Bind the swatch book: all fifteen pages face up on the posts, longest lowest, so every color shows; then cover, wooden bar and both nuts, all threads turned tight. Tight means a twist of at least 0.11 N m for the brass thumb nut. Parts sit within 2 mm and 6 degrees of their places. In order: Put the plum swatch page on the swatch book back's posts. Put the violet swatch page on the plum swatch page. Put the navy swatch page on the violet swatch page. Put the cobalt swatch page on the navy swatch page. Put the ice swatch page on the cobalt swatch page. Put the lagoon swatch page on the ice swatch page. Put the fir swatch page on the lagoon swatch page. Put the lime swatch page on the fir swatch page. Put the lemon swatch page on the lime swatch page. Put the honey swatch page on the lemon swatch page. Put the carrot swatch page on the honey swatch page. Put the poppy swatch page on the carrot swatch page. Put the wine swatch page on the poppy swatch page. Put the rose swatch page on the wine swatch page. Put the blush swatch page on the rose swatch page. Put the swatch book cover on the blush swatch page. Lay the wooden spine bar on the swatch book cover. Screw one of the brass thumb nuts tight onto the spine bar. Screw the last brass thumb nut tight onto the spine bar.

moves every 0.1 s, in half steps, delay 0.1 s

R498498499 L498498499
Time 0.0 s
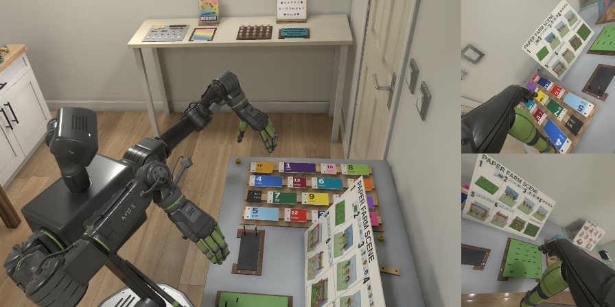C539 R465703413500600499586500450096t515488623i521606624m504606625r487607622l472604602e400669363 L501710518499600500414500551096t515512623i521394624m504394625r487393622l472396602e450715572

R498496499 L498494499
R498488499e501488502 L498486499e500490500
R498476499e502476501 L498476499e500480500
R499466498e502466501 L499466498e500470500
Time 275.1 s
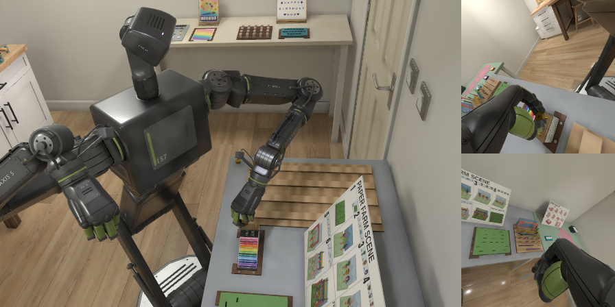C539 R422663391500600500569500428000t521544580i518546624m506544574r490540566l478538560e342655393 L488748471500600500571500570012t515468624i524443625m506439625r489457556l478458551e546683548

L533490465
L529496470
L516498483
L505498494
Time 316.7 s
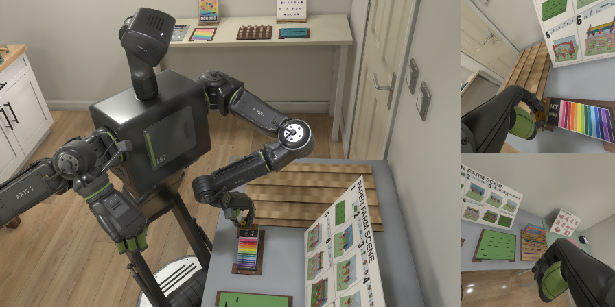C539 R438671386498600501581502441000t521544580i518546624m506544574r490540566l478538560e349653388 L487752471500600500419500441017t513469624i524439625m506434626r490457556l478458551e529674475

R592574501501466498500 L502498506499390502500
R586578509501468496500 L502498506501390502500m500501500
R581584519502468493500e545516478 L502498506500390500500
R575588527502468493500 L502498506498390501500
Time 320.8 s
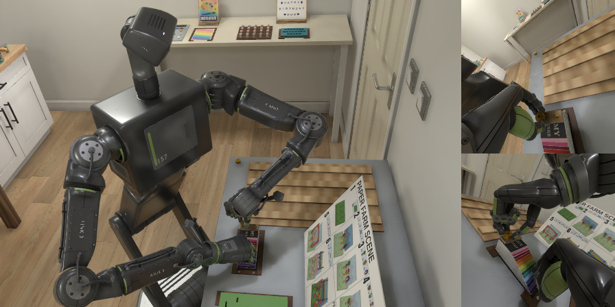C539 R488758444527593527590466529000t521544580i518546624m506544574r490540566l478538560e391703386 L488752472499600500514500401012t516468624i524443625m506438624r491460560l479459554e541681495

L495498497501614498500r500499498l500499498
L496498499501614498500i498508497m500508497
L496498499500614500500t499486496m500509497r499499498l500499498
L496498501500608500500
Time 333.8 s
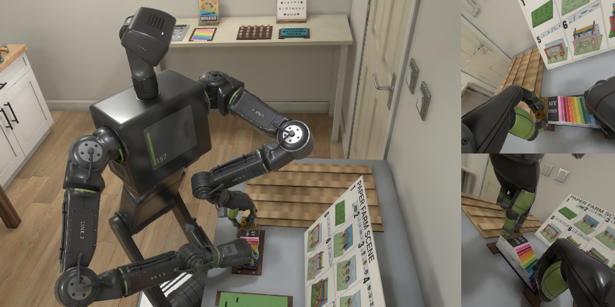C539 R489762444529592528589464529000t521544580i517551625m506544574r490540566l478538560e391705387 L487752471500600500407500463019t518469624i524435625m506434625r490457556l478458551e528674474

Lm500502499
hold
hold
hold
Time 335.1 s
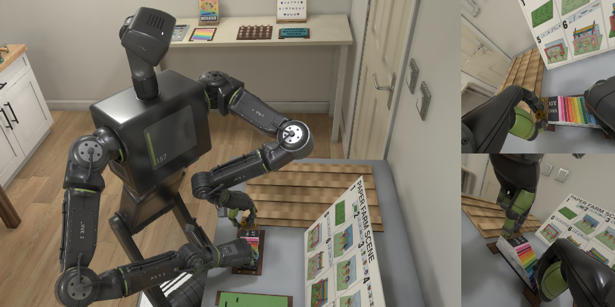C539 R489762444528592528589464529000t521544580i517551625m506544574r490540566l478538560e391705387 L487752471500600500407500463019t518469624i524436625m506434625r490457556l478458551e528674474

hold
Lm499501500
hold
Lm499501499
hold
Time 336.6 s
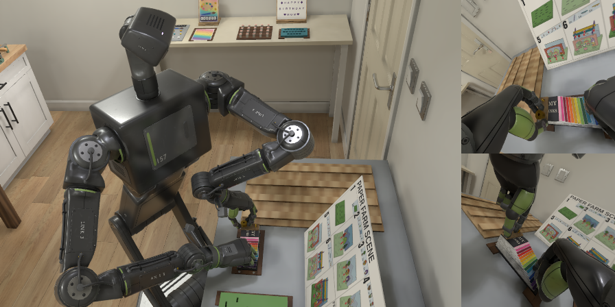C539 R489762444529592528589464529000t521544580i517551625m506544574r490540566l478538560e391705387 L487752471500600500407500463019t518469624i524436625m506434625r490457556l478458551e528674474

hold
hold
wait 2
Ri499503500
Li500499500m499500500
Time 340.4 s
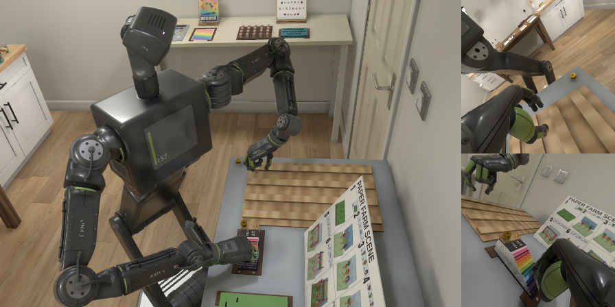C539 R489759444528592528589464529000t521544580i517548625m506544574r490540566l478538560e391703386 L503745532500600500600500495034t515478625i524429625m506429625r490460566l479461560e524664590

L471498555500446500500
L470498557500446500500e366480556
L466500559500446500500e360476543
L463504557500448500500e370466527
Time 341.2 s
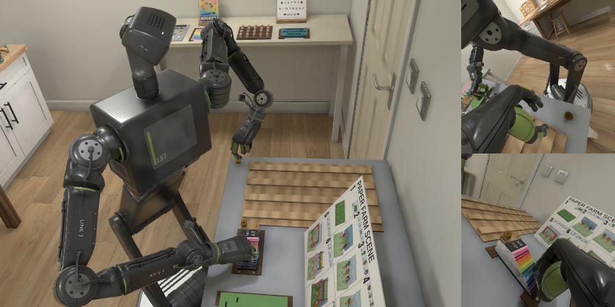C539 R489758444528592528589464529000t521544580i517548625m506544574r490540566l478538560e391703386 L489748557500600500571500570034t515478625i524429625m506429625r490460566l479461560e472650608

L469534543500462500500e479478494
L477540528500474500500e500498500
L488536514500486500500e516506504
L497524505e524508503
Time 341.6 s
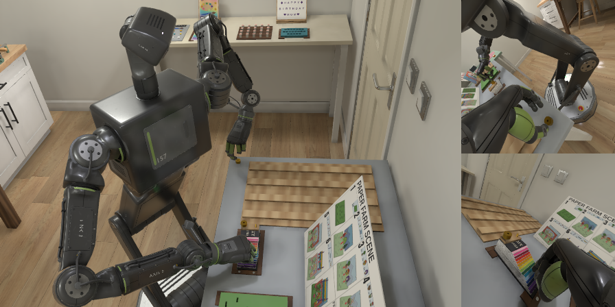C539 R489758444528592527589464529000t521544580i517548625m506544574r490540566l478538560e391703386 L483756566500600500551500586034t515478625i524429625m506429625r490460566l479461560e467645607

L500512500
L499504498
hold
hold
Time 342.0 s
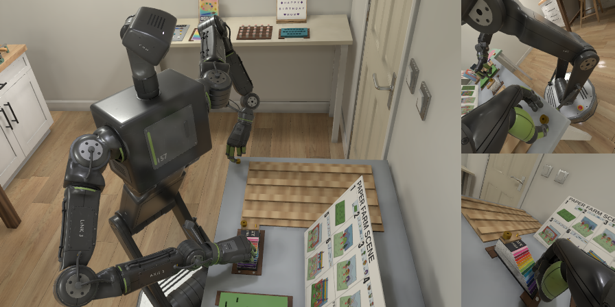C539 R489758444528592527589464529000t521544580i517548625m506544574r490540566l478538560e391703386 L483759566500600500551500586034t515478625i524429625m506429625r490460566l479461560e470646607

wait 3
L499498496
R499500496 L498498494
hold
hold
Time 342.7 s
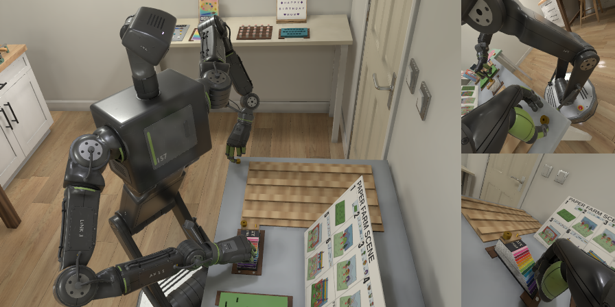C539 R489758444528592528589464529000t521544580i517548625m506544574r490540566l478538560e391703386 L483759566500600500551500586034t515478625i524429625m506429625r490460566l479461560e470646607

hold
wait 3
L503508497500498500500e517504501
L507518496e528512502
L505520496e528514502
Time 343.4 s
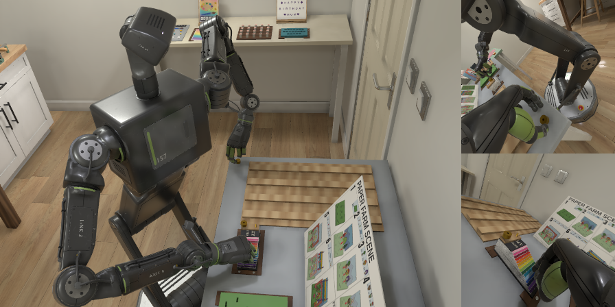C539 R489758444528592527589464529000t521544580i517548625m506544574r490540566l478538560e391703386 L483760565500600500550500586034t515478625i524429625m506429625r490460566l479461560e471647607

L501518498e523512501
L499512498
L499506498
R499498498
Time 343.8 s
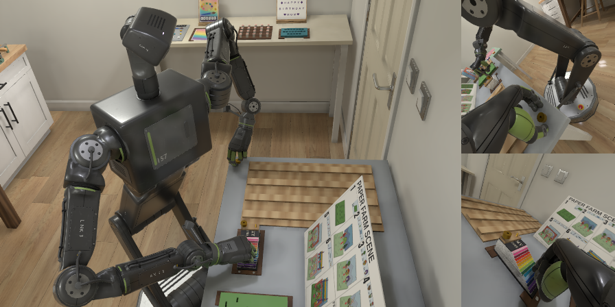C539 R489758444528592527589464529000t521544580i517548625m506544574r490540566l478538560e391703385 L484764565500600500550500586034t515478625i524429625m506429625r490460566l479461560e476649608

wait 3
Lt500494500i499503501m500505501
Lm500505501
Lt500494500i500504500m500505500
Lt500495500i500506500m500506500
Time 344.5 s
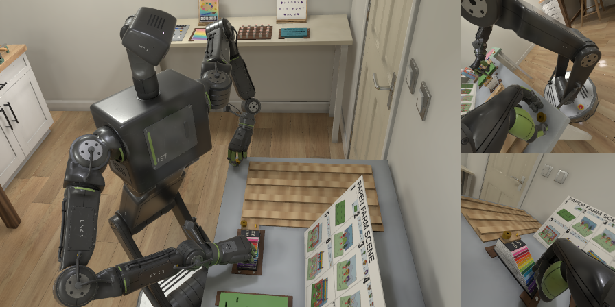C539 R489758444528592527589464529000t521544580i517548625m506544574r490540566l478538560e391703385 L484764565500600500550500586027t515474625i524431626m506432626r490460566l479461560e476649608

Lt500495500i500506500m500506500
Lt500495500i500505500m500506500
Lt500495500i500506500m500506500
Lt499500500i500506500m500501499
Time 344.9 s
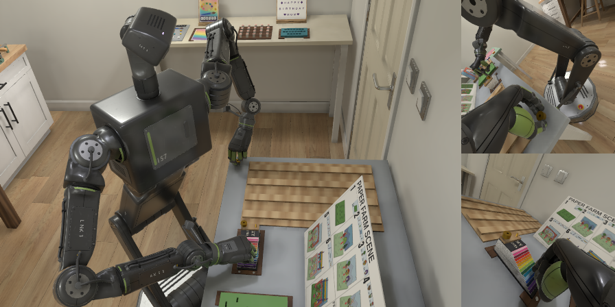C539 R489758444528592527589464529000t521544580i517548625m506544574r490540566l478538560e391703385 L484764565500600500550500586016t516469625i524438626m506438626r490460566l479461560e476649608

Lt500496498i500502499m500503498
Lt501489496i499502498m500505497r500500498l500500499
Lt502483495i499504498m500507497r500500497l501500497
Lt501488497m500506498
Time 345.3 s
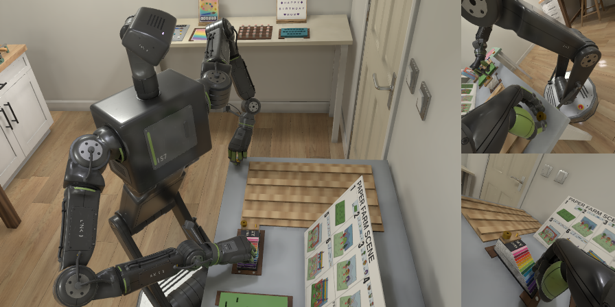C539 R489758444528592528589464529000t521544580i517548625m506544574r490540566l478538560e391703385 L484764565500600500550500587014t515469624i524440625m506440626r490460566l479461560e476649608

L499496498r500500497l501499497
L499490498r500500497l501500497
L499484498
L499480498r500500497l500500498e505478496
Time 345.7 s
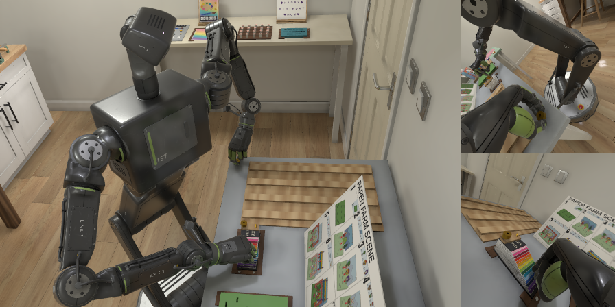C539 R489758444528592527589464529000t521544580i517548625m506544574r490540566l478538560e391703385 L484763565500600500550500586013t516468624i524439626m506440626r490460562l479460556e476649608

L499470496e510468493
L503456495r500499497l500500498e509454489
L513446488e518444484
L530442474r500499498l500499498e524450482
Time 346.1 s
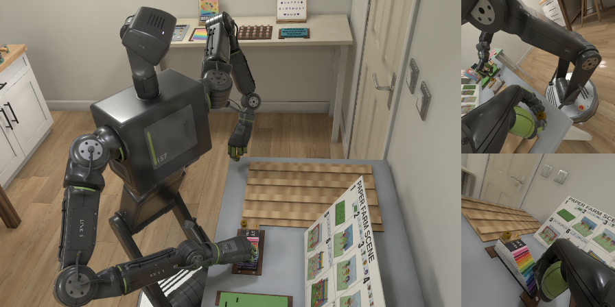C539 R489758444528592527589464529000t521544580i517548625m506544574r490540566l478538560e391703385 L484757565500600500550500587013t516468624i524439626m506440626r490460559l479461553e477642606

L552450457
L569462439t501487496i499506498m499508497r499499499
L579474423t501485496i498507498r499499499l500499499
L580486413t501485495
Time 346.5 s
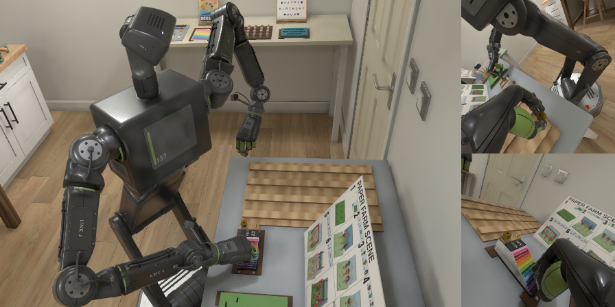C539 R489758444528592527589464529000t521544580i517548625m506544574r490540566l478538560e391703386 L495747556500600500550500586013t516468624i524439626m506440626r490459557l479460552e485634603

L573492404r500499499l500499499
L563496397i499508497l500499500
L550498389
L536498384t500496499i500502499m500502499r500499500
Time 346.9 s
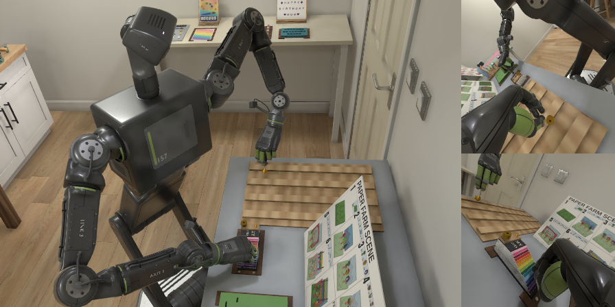C539 R489758444528592527589464529000t521544580i517548625m506544574r490540566l478538560e391703386 L511745536499600500550500586000t516457621i522445624m505446624r490458556l478458551e504640599

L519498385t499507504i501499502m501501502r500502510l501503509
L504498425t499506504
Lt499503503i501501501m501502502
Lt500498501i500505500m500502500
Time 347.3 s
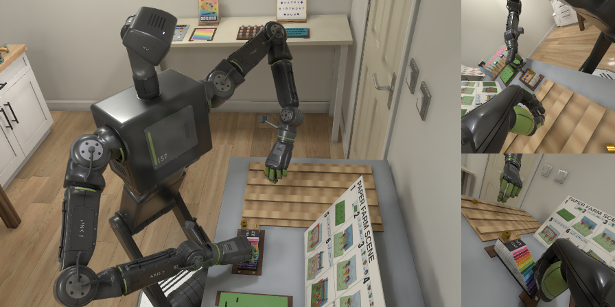C539 R489759443528592528589464529000t521544580i517548625m506544574r490540566l478538560e391703386 L516745514499600500551500586000t515460624i523444625m506447625r490460564l479461558e521650591

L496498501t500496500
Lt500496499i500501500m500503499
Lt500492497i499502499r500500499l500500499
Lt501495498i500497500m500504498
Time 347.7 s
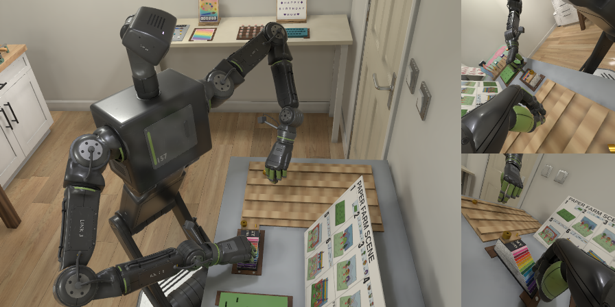C539 R489758444528592528589464529000t521544580i517548625m506544574r490540566l478538560e391703386 L516745514500600500550500586000t515459625i524448625m506449625r490459566l479461560e521650591

Lt500511502i501484503m498510488
Lt500525504i498466504m498514472
Lt498541502i496460501m499508457r500500501
Lt500542498i492466496m501498463l500500501
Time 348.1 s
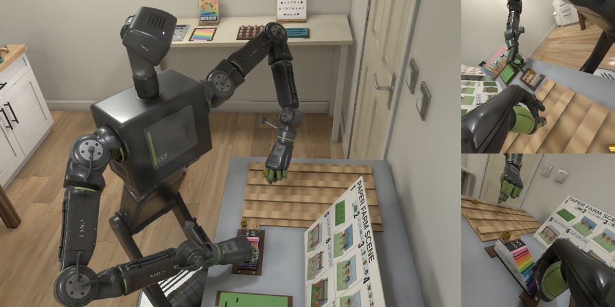C539 R489758444528592528589464529000t521544580i517548625m506544574r490540566l478538560e391703385 L516745514500600500550500586008t516468626i524431629m505459612r490460565l479461559e521650591

Lt500529496i493480495m501495481
Lt500516496i495488496m501498495
Lt500507498m501498497
hold
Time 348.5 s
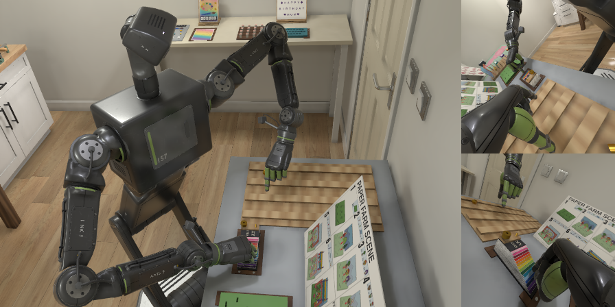C539 R489758444528592528589464529000t521544580i517548625m506544574r490540566l478538560e391703385 L516745514500600500550500586066t515509624i516397625m506458577r490460566l478461560e521650591

Lm500499498
Lt500498501i500502501
L497498503502502501500t500489501i500512501
L497500509505504503500t500488501
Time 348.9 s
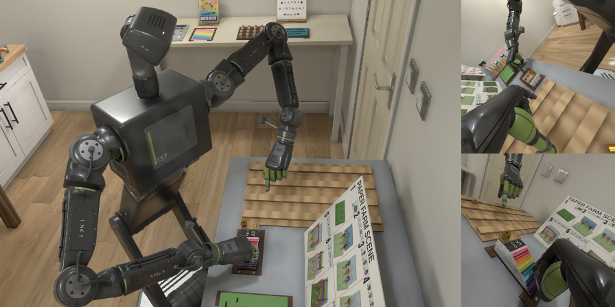C539 R489758444528592528589464529000t521544580i517548625m506544574r490540566l478538560e391703385 L516745514499600500550500586069t515511623i515398625m506456574r490460566l478461560e521650591

L495504518509506508500t500487501i500511500
L492508530513510515500i500510499
L491510540518512518500i500511500
L491512545522514518500t500498498i500512500
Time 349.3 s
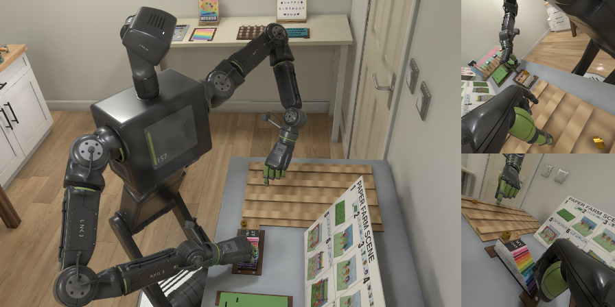C539 R489758444528592528589464529000t521544580i517548625m506544574r490540566l478538560e391703385 L515747519492599508556498583045t515496626i515415625m506457574r490460566l478461560e522651590

L490512549525514520500t500493499i500512500
L487512548525514521500t500490500i500512500
L487514548525514520500t500489500i500505500
L487516548527514519500t500489500i500505500
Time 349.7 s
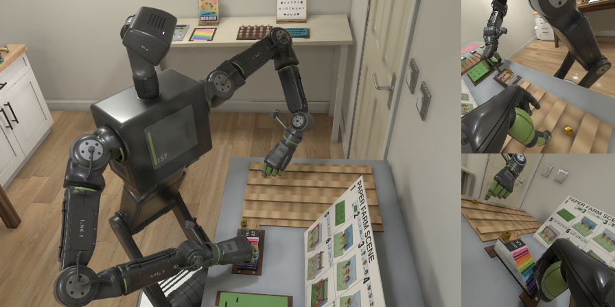C539 R489758444528592528589464529000t521544580i517548625m506544574r490540566l478538560e391703385 L512750531479594527565493576031t515488625i515429626m506457574r490460566l478461560e525654588

L489516545526514517500t500490500
L491518540521512514500t500501500i500502500
L491522532517508509500t500497499i501507499m500500499r500500499l501500499
L493524519512506505500t500495500i500501500m500499500r500501500l501500500
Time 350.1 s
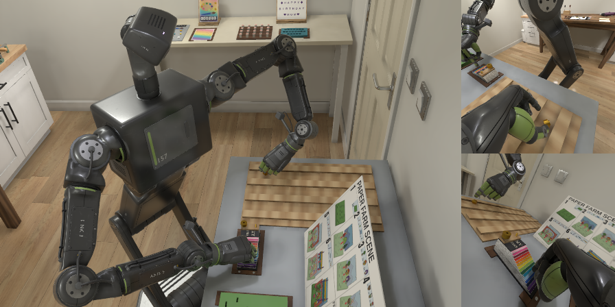C539 R489758444528592528589464529000t521544580i517548625m506544574r490540566l478538560e391703386 L510753540472586543572490568020t515479625i515432626m506457574r490460566l478461560e529659585

L495518510505502503500t500493499i500504499m500500499r500500499l500500499
L497512503502500501500t499499500i499497500m500500501r500500501l500500501
L498506501t499498500
hold
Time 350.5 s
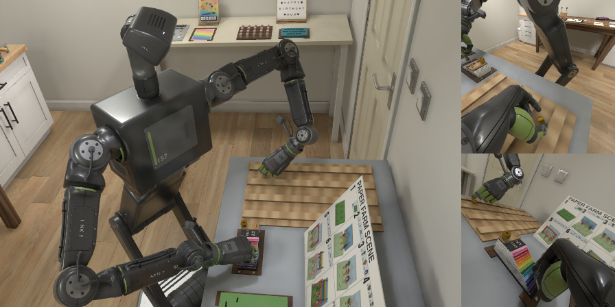C539 R489758444528592528589464529000t521544580i517548625m506544574r490540566l478538560e391703385 L510758543470582549574488566015t515476624i515434625m506457574r490460566l479461560e531663583

hold
Ll500500499
hold
hold
hold
hold
L496498501
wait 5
L498500501494502494500
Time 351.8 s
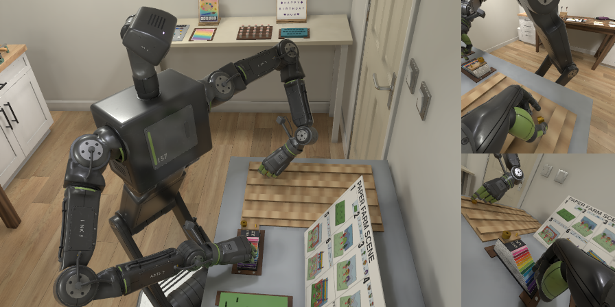C539 R489758444528592528589464529000t521544580i517548625m506544574r490540566l478538560e391703385 L510758543470582549574488566014t515474624i515433625m506456575r490460566l478461559e531663583

L496504501488504489500
L497510503491502492500
L496514501
L498514501
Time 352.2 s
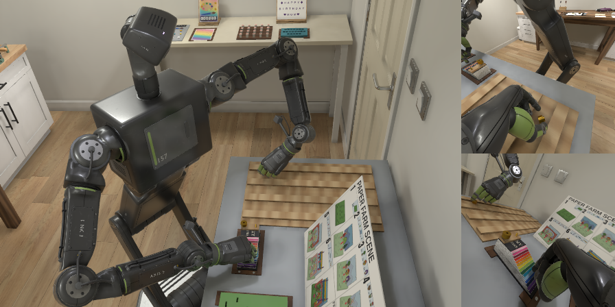C539 R489758444528592528589464529000t521544580i517548625m506544574r490540566l478538560e391703385 L510759543475586544574488566014t515474624i515433625m506456575r490460566l478461559e530661584

L500510500
L499504498
L498500499
hold
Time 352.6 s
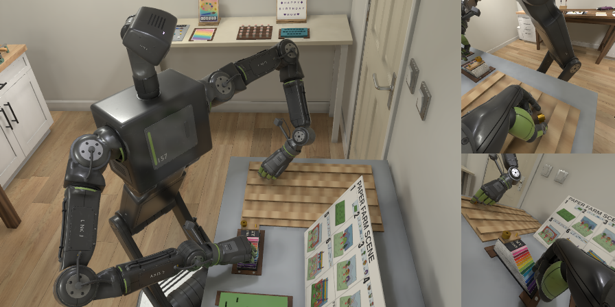C539 R489758444528592528589464529000t521544580i517548625m506544574r490540566l478538560e391703385 L510762543475586544574488566014t515474624i515433625m506456575r490460566l478461559e530663583

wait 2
L498500501
L498502501
L498504499
hold
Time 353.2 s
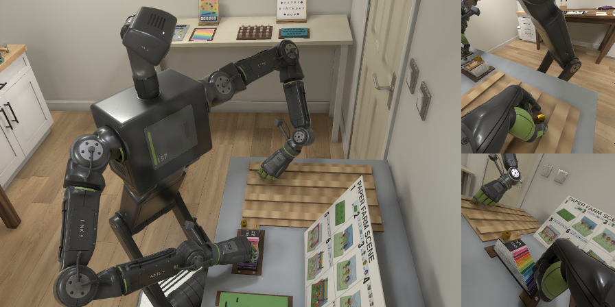C539 R489758444528592528589464529000t521544580i517548625m506544574r490540566l478538560e391703385 L510763543475586544574488566014t515474624i515433625m506456575r490460566l478461559e531663583

L498502499
hold
L498498501
Lt500501500
hold
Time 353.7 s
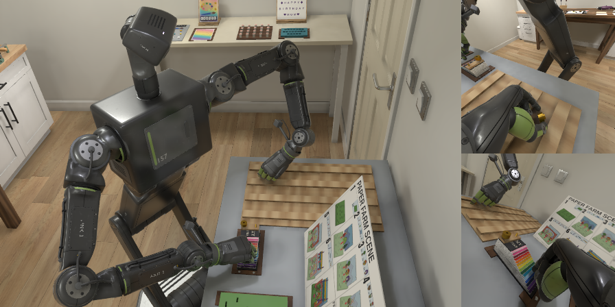C539 R489758443528592528589464529000t521544580i517548625m506544574r490540566l478538560e391703385 L510763543475586544574488566014t515474624i515433625m506456575r490460566l478461559e531664583

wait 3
Lt500497500i500504500
L496498501t500496500
Lt500496500i500504500
Lt500496500i500504500
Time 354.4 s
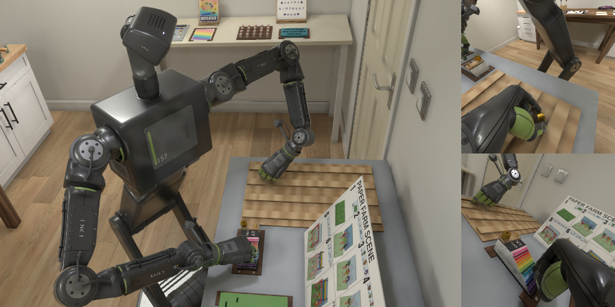C539 R489758444528592528589464529000t521544580i517548625m506544574r490540566l478538560e391703385 L510763543475586544574488566010t515471624i515436625m506457575r490460566l478461559e531664583

Lt500496500i500504500
Lt500499500i500501500
Lt501495498i501505498m500500499r500500499
Lt501491497i502509497m500500497r500500497l501500497
Lt501489497i502510497
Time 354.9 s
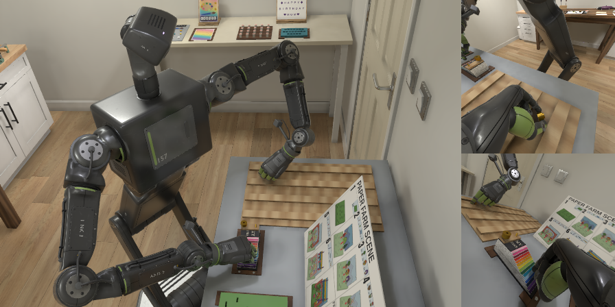C539 R489758444528592528589464529000t521544580i517548625m506544574r490540566l478538560e391703385 L510763543475586544574488566008t515470624i515437625m506456574r490460566l478461559e531664583

Li501510497m500500497r500500497
Lm500500497r500500497l501499497
Lm500500497r500500497
Lm500500497r500500497
